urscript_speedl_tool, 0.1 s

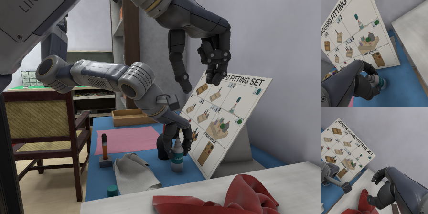R 69 36 356, 18 98 9, 87 -20 44, 40, tips 15 19 124, 24 74 125, 6 74 125, -10 40 66, -21 39 59. L 45 254 531, 0 100 0, -81 0 -59, 26, tips 15 -27 124, 24 -68 125, 6 -68 125, -10 -40 61, -21 -39 55. Base. Camera 310, 0 23 97, 100 0 0

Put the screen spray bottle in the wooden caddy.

speedl(in_tool([0.000, 0.000, 0.000, 0.00, 0.00, 0.00]), a=5) # right
rq_move(149) # right
set_thumb([0.000, 0.000, 0.000]) # right
set_index([0.000, 0.000, 0.000]) # right
set_middle([0.000, 0.000, 0.000]) # right
set_ring([0.000, 0.000, 0.000]) # right
set_little([0.000, 0.000, 0.000]) # right
speedl(in_tool([0.002, 0.000, -0.010, 0.00, 0.00, 0.00]), a=5) # left
rq_move(225) # left
set_thumb([0.000, 0.000, 0.000]) # left
set_index([0.000, 0.000, 0.000]) # left
set_middle([0.000, 0.000, 0.000]) # left
set_ring([0.000, 0.000, 0.000]) # left
set_little([0.000, -0.006, -0.009]) # left
set_base([0.000, 0.000, 0.00])
